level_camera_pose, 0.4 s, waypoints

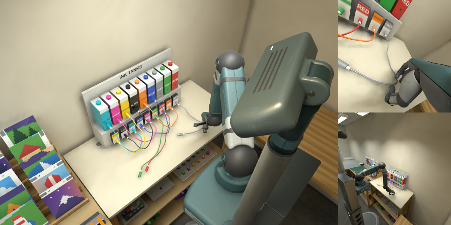R 198 1171 966, -3 100 1, -1 -1 100, 14, tips 18 27 106, 17 68 108, 6 43 74. Base. Camera 1197, 0 74 68, 100 -1 0
R550793491497600501499499600014t500500500i500500500m500500500 B500500500

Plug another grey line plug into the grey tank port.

R530788487497600500483500599014m500500499
